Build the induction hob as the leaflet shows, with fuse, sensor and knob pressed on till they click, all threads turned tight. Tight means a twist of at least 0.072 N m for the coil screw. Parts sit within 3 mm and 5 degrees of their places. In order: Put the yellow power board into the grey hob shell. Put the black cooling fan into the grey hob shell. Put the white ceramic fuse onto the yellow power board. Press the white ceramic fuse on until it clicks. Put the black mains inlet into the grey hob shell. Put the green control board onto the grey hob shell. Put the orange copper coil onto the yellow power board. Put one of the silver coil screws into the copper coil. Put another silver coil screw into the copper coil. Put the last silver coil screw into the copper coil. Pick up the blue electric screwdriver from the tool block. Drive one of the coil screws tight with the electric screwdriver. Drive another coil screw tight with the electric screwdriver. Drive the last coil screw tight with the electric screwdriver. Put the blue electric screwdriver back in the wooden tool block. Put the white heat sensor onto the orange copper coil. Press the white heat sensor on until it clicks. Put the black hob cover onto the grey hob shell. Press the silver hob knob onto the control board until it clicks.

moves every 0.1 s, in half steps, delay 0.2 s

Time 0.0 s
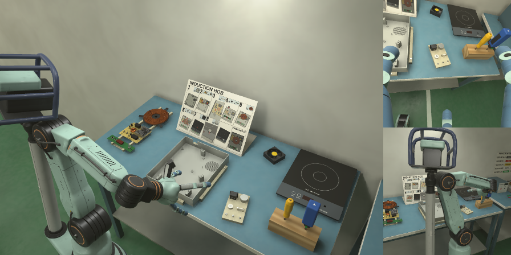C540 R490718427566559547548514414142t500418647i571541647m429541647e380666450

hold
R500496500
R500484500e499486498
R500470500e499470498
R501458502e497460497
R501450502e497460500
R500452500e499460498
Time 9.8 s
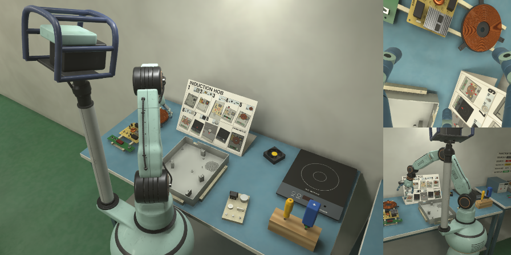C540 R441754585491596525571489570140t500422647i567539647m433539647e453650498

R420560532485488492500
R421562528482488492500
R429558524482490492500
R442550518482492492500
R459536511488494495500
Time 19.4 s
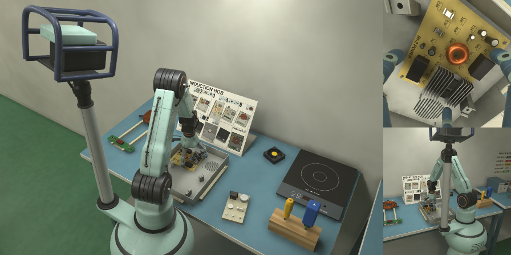C540 R489785538500600499554501584133t500426647i565537647m436537647e474648493

hold
R501500502
hold
Rt500506500i495498500m505497500
R504494499502500499500t500512500i490495500m510494500
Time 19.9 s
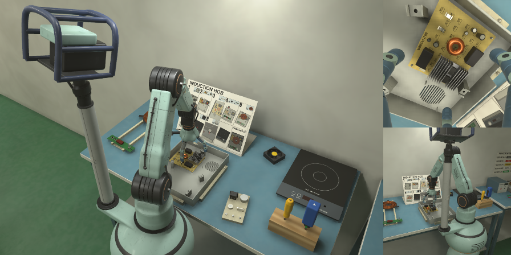C540 R488777538500600499554501584133t500426647i565537647m436537647e473645489

R514486498506500498500t500510500i493496500m506497500
R536484496513500494500t500503501i494497501m506497501
R559488492519498492500t500497500i497498500m503498500
R577492489521498490500t500498500
R593494489519498489500t500502499
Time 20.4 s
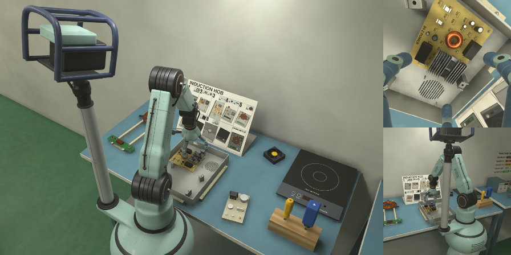C540 R494775538503600506554494584113t500435647i555532647m445532647e475642484

R599496489514498488500t500502500i498499500m502499500
R600500488508498488500t500510500i487493500m513493500
R600502490504498489500t500501500i499500500m501500500
R600500490501498492500t500500499i504502500m496502500
R602500489501498492500t500497500
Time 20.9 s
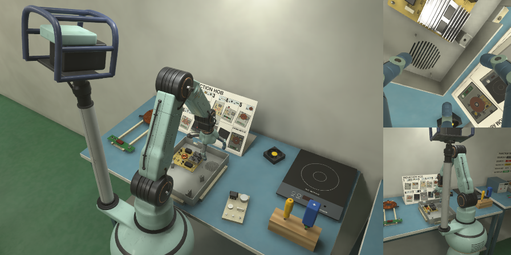C540 R517774535511598518551478583103t500438647i550529647m450529647e482642480

R602500489499500490500
R601500492499500490500
R601500495499498490500
R601502498501498492500
R599500502501498492500
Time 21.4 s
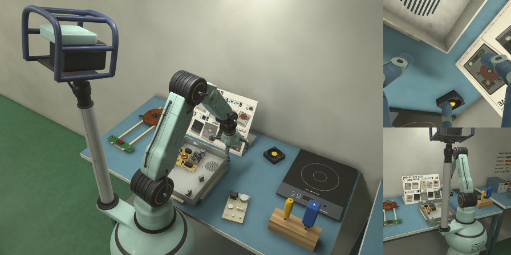C540 R547774532519596519547474584108t500437647i554531647m446531647e496648480

R600500509499500493500
R600500515498500494500
R600500522491498502500
R599500529486498512500
R587504531483498520500
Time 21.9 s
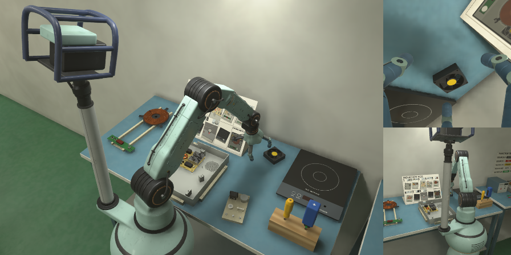C540 R572774533523595519545473585108t500437647i554531647m446531647e506656482

R576510527480498523500
R562520523480500523500
R544526517484500519500
R522520510491500511500
hold
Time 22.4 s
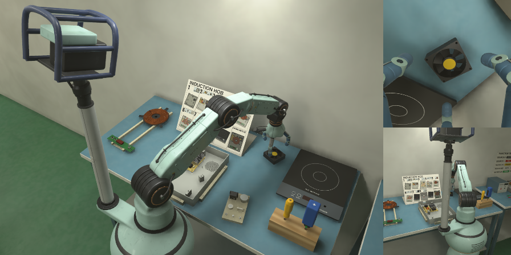C540 R595777540502600501546498589108t500438647i554531647m446531647e526691492

hold
R500498500
R501506502
R503538500
R500570500501500502500
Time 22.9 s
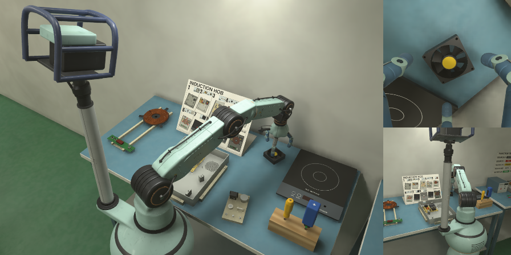C540 R596779541500600499546501589108t500438647i554531647m446531647e527695493

R500570500
R500552500
R500526500
hold
R500500500
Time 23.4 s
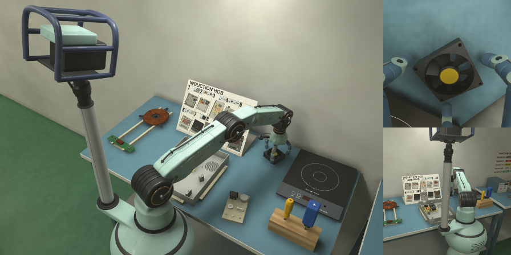C540 R596793541499600499546501589108t500438647i554531647m446531647e529703494

Rt500508500i496498500m505498500
Rt500514500i491495500m510495500
Ri491495500m510495500
Rt500502500i490495500m510494500
Rt500492500i499500500m500499500
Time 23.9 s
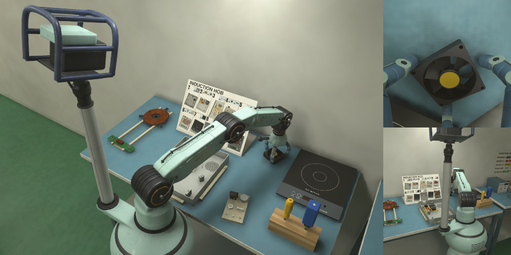C540 R596794541499600499546501589091t500448647i547527647m453528647e529703494

Rt500497500i497499500m504496500
Rt500505499i495496499m507495499
Rt500511499i488493498m513492498
R500498500
R500484500t500510499i487493498m513492498
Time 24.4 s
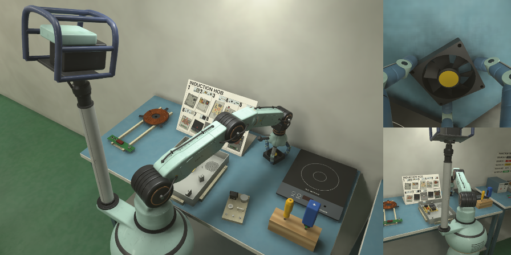C540 R596794541499600499546501589087t500445647i543525647m456526647e529703494

R500468500i488494499
R500456500
R500452500t500510500m512491499
R500466500
hold
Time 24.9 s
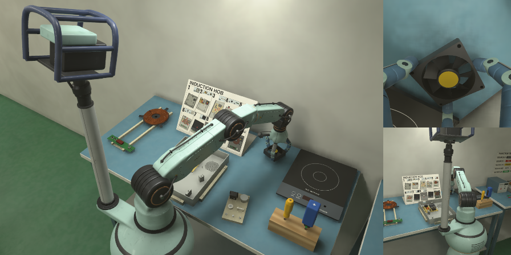C540 R596787541499600500546501589086t500446646i542525647m457526646e529700493

hold
hold
R500488500
R497472500500498500500
R486452496500496500500
R469440495500496500500
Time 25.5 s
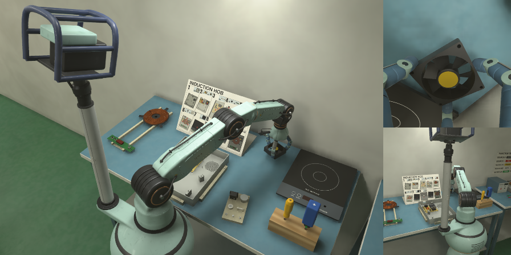C540 R596783541499600499546501589086t500445647i541525647m457525647e528697493

R441442490500492500500
R415454484500488500500
R399470481500486500500
R394486481498486501500
R394496481498486501500
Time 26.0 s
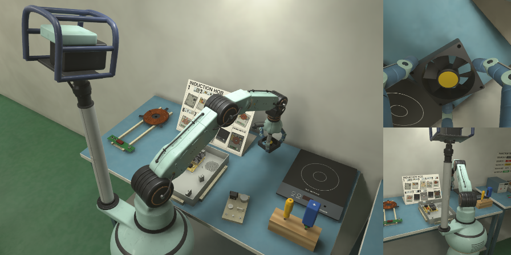C540 R584770539500600500540500591086t500445647i541525647m456525647e519676490

R394498481498486501500
R392498479498486501500
R392500479498486501500
R394500481498486501500
R395500482498486501500
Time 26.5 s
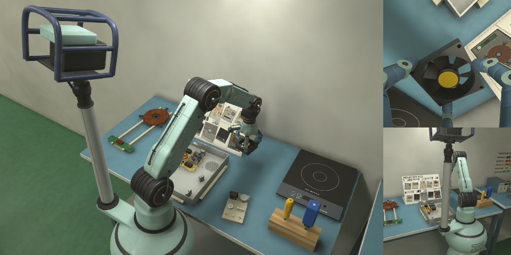C540 R555768534500600500528500596086t500445647i541525647m456525647e502655485

R399506481500486503500
R406516483501486502500
R419528485500488500500
R434540488498490501500
R454550492500494503500
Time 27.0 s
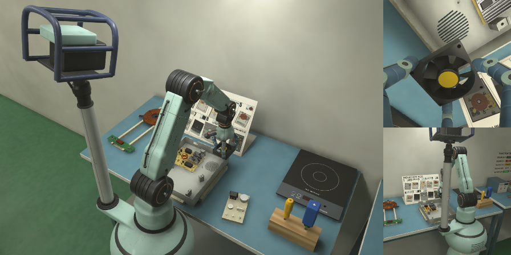C540 R525770528501600500514500599086t500445647i541525647m456525647e487644481

R469556495500496503500
R483558496
R493552498500498500500
R497530500
hold
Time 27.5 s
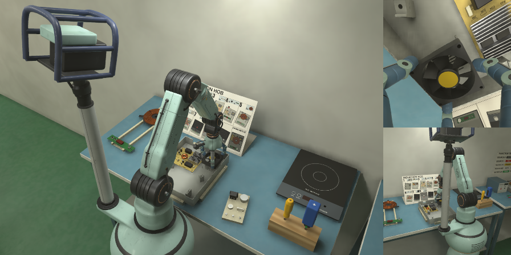C540 R516784527500600499509501600086t500445647i541525647m456525647e489650488

R500500500
Rm512490498
R500502500
R500508500
R500518500501502502500
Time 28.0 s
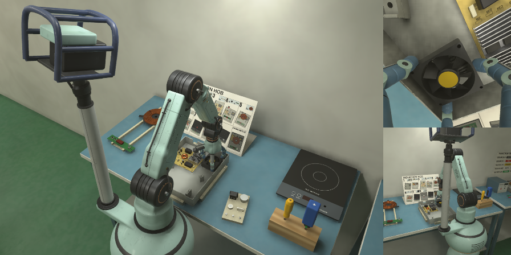C540 R515787527500600499509501600086t500445647i541525647m456525647e489650489

R498520501
R500516500
R500508500
R500502500502500499500
Ri491493498m512491498
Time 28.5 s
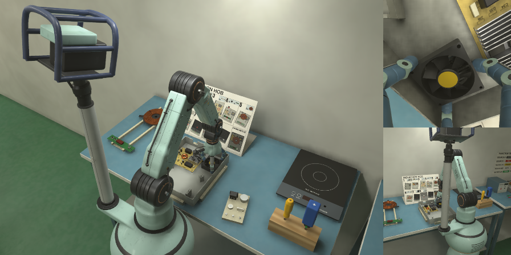C540 R515791527500600500510500600086t500445647i541525647m456525647e490653491

hold
R500502500t500508500i493495499m509493499
R502502499t500503500i497499500m503498500
R503502497t500499500i501501500m499500500
R506502498t500497500i503502500m497501500
R506502498t500495500i503502500m496501500
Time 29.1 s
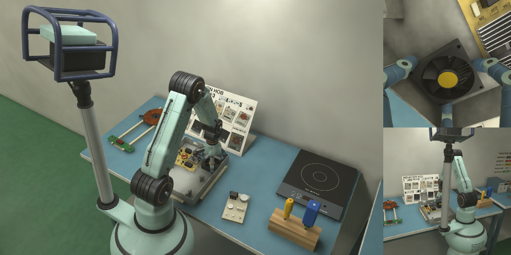C540 R515791527500600500510500600087t500445647i542525646m456526647e490653491

R506500498m497501500
R505500496t500499500i501501500
R505500496t500502500
R504496499
R504482499m499500500
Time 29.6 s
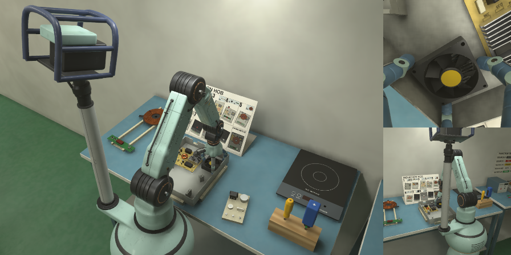C540 R517791526500600500510500600097t500440647i547528646m452527647e491653490

R502462499i497498500
R502440499m498500500
R502428499i497498501
R500452500i503501500m498501500
R498482501t500501500i504502500
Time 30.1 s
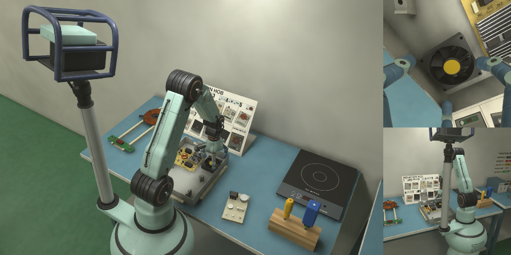C540 R517780526500600501510499600095t500442647i545527647m452528647e487646484

hold
hold
R502494496502498499500t500507500i495497500m505497500
R505488488503494497500t500513500i490494500m510494500
R509486474506486495500i490494500m510494500
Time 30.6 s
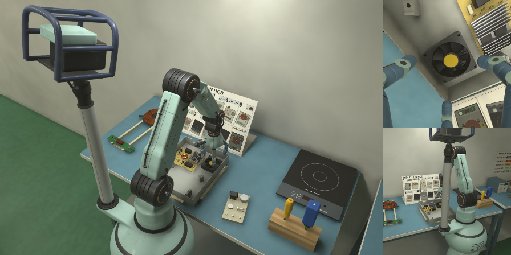C540 R517777526501600501509499600095t500445647i548528647m451528647e486645482

R514488461509480492500t500511500i490494500m510494500
R519492449509472489500t500511500i490494500m511494500
R523494441507466486500t500512500i490494500m511494500
R525496437504464486500t500512500i490494500m511494500
R525498434499464490500t500512500i489494500m511494500
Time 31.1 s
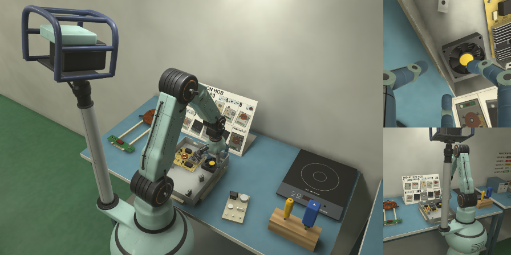C540 R521774516506599508490492599061t500462647i534520647m466519647e484641475

R526498432496464493500t500512500i489494500m511494500
R528500434493464492500t500505500i490494500m509495500
R528500434492464494500t500505500i495497500m505497500
R525500434492462494500t500503499i498498499m503498499
R526500432490462495500t500507498i494497497m506496497
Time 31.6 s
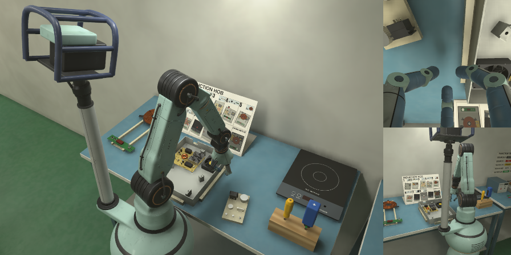C540 R528774496511599510454496589026t500478647i518511647m482511647e485637464

R528500431489462496500t500502499i497498499m503498499
R529500433489464496500t500503499i494497498m506497498
R528502434489464499500t500498501i502501501m498501501
R526504435489464502500
R529504436489462502500
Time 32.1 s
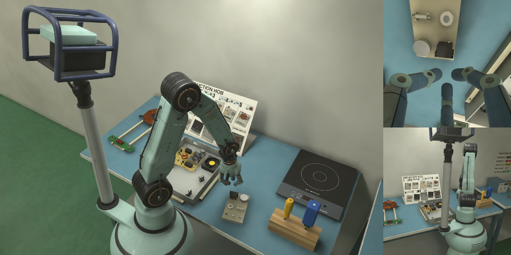C540 R535773480511599507429503570015t500483645i513508645m487507645e487636459

R527508437490464506500i502501501m498501501
R526514438491466511500
R522526449492470512500
R517534462494478511500
R509524479497488505500
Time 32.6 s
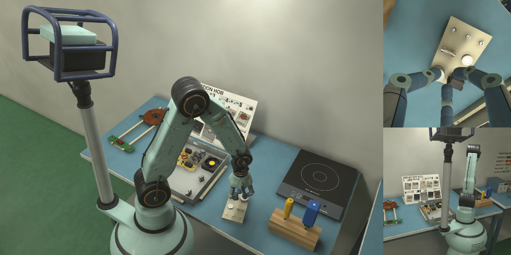C540 R541776463503600502409502542022t500481646i516510646m484509646e494638454

R502508493
hold
hold
R501528502
R498554501499498498500
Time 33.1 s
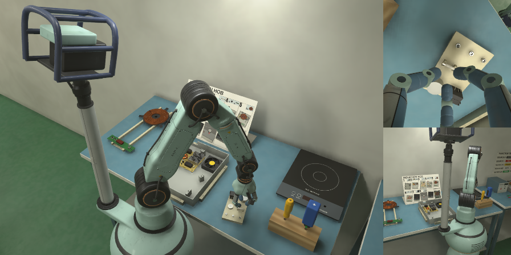C540 R542780459499600500406499535022t500481646i516510646m484509647e501641454

R498554501
R500538500500500500500
R500522500
hold
hold
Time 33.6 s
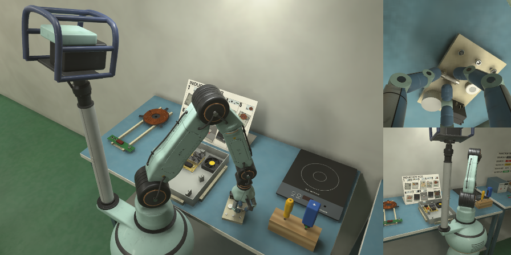C540 R542791459499600500406499535022t500481646i516510646m484509647e510648456

Rt500504500i496498500m504498500
hold
Rt500504500i496498500m505498500
Rt500499500i496497500m505498500
Rt500499500i496497500m504497500
Ri496497500m504497500
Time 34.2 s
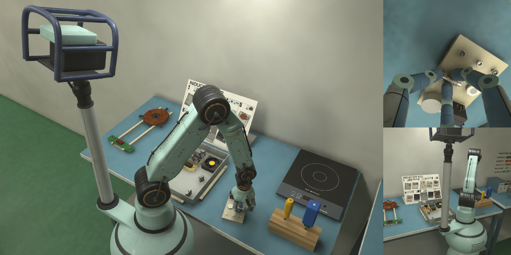C540 R542791459499600500406499535015t500484647i513508647m487507647e510648456

Ri495498500m505497500
Rt500503499i497499498m503498498
Rt500506497i493497495m507496495
Rt500507497i492496494m509496494
hold
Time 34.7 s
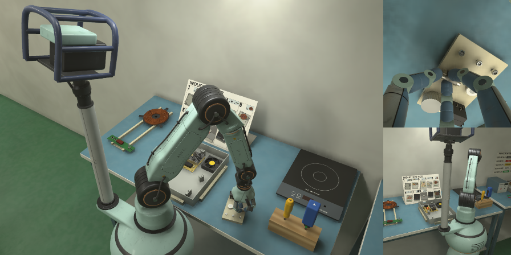C540 R542791459499600500406499535009t500484647i510505647m491504647e510648456

R500494500i492497496m508497496
R500488500
R500484500
R500482500
R500474500
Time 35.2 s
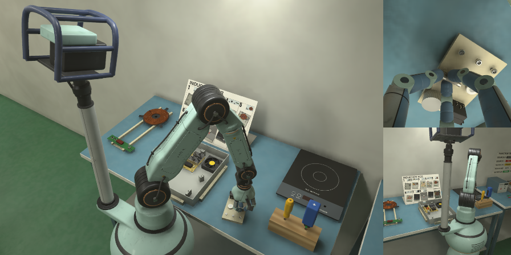C540 R542790459499600500406499535007t500485646i509505646m491504646e509647456

R500470500
R500478500
hold
hold
hold
